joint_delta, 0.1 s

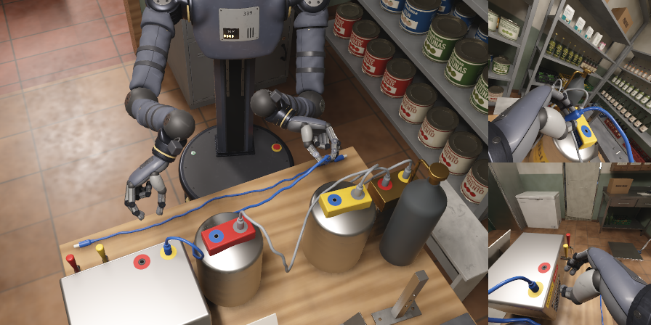R joints 67 15 -32 72 -4 -102 105, 746 -268 1092, 58 8 -81, 12 -99 -1, 28, tips 15 25 124, 24 68 125, 6 68 125, -10 40 66, -21 39 59. L joints 43 -1 -34 99 -57 -106 120, 633 181 1112, 91 23 -36, 20 -97 -12, 12, tips 13 -32 124, 23 -59 125, 5 -59 125, -10 -43 56, -22 -42 51. Torso joints 687. Base. Camera 1423 -112 2165, -60 6 -80, 9 100 1

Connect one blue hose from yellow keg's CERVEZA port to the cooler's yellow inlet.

R489521512524516490483501t500499500i501500500m500500500r500500500l500500499 L530500490445498480595488t504473489i498513494m500515493r500500500l500500500 T501 B500500500
